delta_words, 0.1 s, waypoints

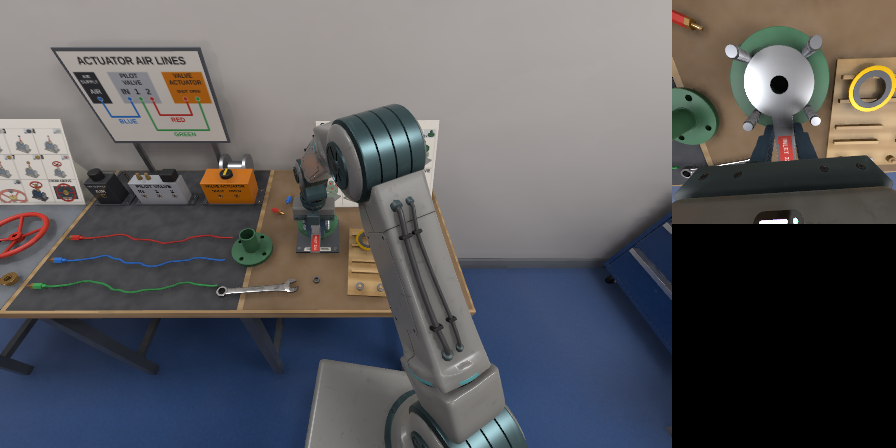R -60 640 534, 0 100 0, 100 0 0, 28. Base. Camera 740, 0 75 66, 100 0 0

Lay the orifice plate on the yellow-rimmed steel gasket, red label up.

R right 1 down 1 ccw 1 open 12 B500500500
